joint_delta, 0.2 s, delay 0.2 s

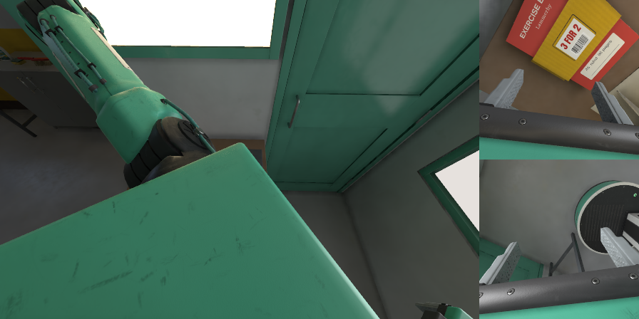R joints 29 51 -48 124 -124 100 -44, 430 -253 179, 0 0 -100, -98 -17 1, 110. L joints 39 112 -114 87 143 -28 -67, 51 782 127, 0 -4 -100, -3 -100 4, 95. Torso joints 823. Base. Head 60 54. Camera 89 65 783, 29 50 -81, 87 -50 0

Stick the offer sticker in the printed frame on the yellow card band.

L568466445441542474635504 B500500500
